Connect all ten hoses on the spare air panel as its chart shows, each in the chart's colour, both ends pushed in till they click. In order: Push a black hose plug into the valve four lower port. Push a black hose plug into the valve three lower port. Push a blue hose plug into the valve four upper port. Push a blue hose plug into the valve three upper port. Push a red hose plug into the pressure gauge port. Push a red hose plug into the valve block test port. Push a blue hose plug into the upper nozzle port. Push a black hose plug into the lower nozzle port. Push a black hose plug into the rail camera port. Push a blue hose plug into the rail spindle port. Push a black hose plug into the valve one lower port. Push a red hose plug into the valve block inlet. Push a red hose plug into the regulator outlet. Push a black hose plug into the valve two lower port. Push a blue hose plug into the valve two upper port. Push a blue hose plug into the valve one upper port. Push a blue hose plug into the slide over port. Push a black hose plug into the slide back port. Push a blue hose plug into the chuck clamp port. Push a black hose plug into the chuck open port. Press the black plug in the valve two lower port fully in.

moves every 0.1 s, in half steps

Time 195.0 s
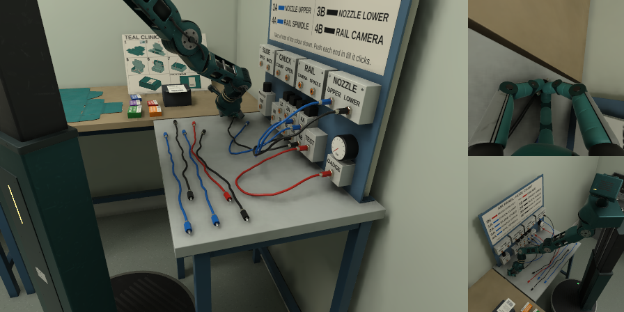C527 R499610553523564574592461505000t500488650i502501645m490506651e460530477

R499512498
R499506498
R499496496
R498484491498502501500
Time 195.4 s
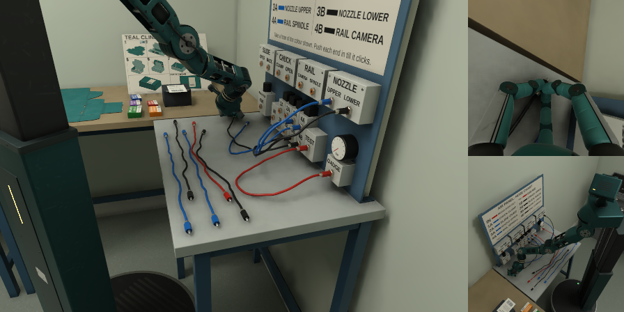C527 R499609552523565573592462506000t500489650i501500644m490506651e458532475

R494468479501508502500
R492456466503514500500t500522486i484491486m529482475
R486450448504520502500t500520488i487492489m526484479
R481446432504524502500t500523485i483490485m530482474
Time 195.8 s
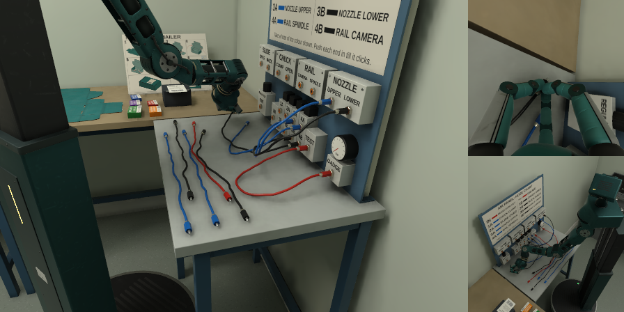C527 R497600544530564571593463495000t500489650i501500644m490506651e447542465

R478446417504528505500t500526483i480489481m533480470
R478450411504528505500t500527481i479488479m534479467
R479452408505528504500t500528481i478487479m535479467
R480452407504528502500m535479467
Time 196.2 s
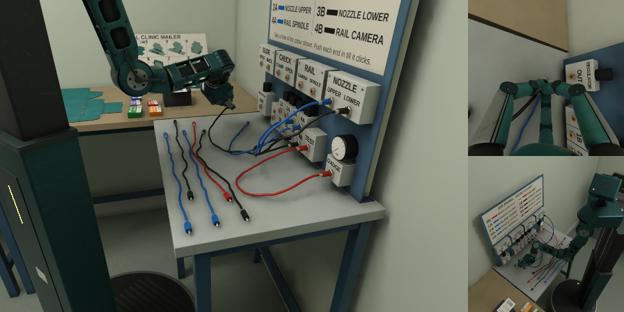C527 R493590525541564565591466476000t500489650i500500644m490506651e431550450

R488452407504530502500m535479467
R496452408502528503500
R506452408504528505500
R521450412504528505500
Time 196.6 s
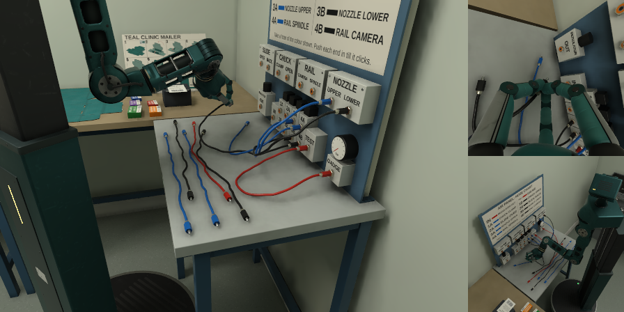C527 R493580505552564557585469457000t500489650i500500645m490506651e419552442

R536450415502530503500
R550452423502530503500
R563452430502530503500
R573454438502528503500
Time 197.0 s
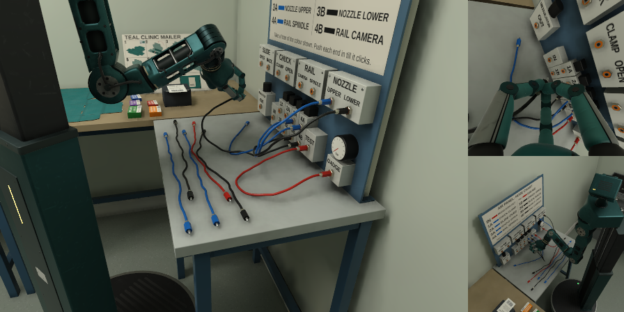C527 R504570489561565546575472440000t500489650i500500645m490506651e420552441

R577456440502528503500
R576458441502528503500t500523486i483490484m531481473
R573458440502530503500t500518489i488493489m526484479
R570460440502530503500m526484479
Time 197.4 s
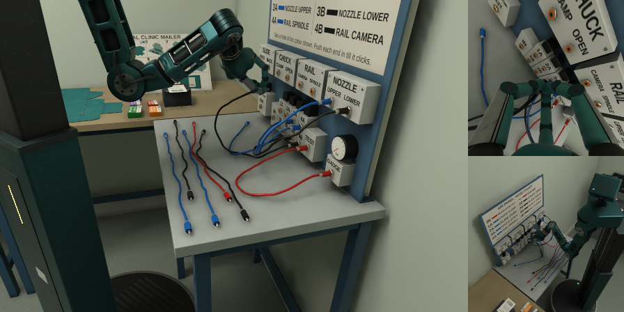C527 R520561476567566535562476425000t500489650i500500645m490506651e432551441

R564464445502526503500t500519489m526484479
R556468451502524503500
R549478466501518502500
R545490484500510500500t500517491i489494492m524485482
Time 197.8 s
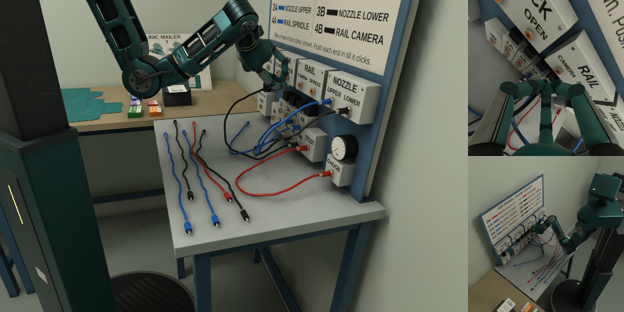C527 R531556467570566525551478417000t500489650i500500645m490506651e442548440

R533496498t500512495i496498497m517489489
R518498501m517489488
R506500501t500513494i495497496m518488488
Rm519488488
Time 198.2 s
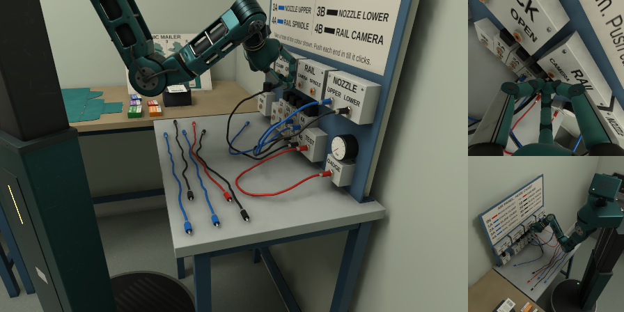C527 R535555467571566525550478416000t500488651i501501645m490506652e446547440

hold
hold
Rt500514493i494496496m519488487
R504500502500498503500
R511500502497496510500
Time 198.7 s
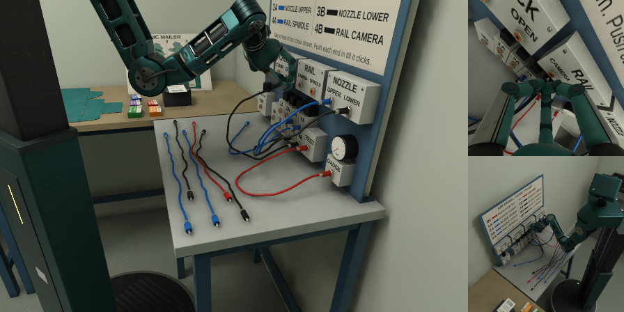C527 R535556467570567525551478417000t500489652i501501646m490506652e446547440

R516500501497496512500m519487487
R516500501m519487487
R512500503m519487487
R511498504i493496495m519487486
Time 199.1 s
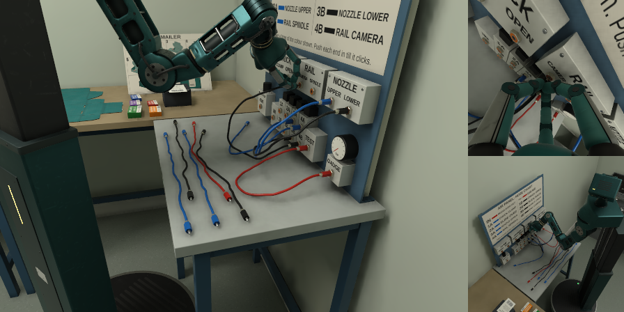C527 R537556468565571525554480418000t500489652i501501646m490506652e452544440

R516498505t500518490i489494492m523485483
R519500506t500521488i486492489m527483479
R519500506t500524485i483490485m530481474
Rt500526483i480488481m533479470
